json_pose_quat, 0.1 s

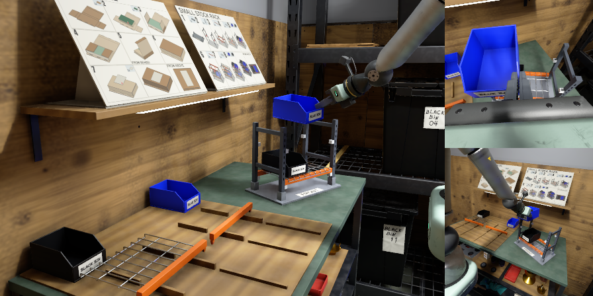R 484 -209 1167, 81 -32 -50, -33 -94 8, 2. Base. Camera 176 1080 1319, 45 -86 -22, -89 -46 0
{"arm": {"position": [0.484, -0.209, 1.167], "rotation": [0.116, 0.856, -0.127, 0.488], "gripper": 0.002}, "base": [0.000, 0.000, 0.000]}

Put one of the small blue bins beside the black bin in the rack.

{"arm": {"position": [0.454, -0.250, 1.147], "rotation": [0.112, 0.856, -0.144, 0.484], "gripper": 0.000}}
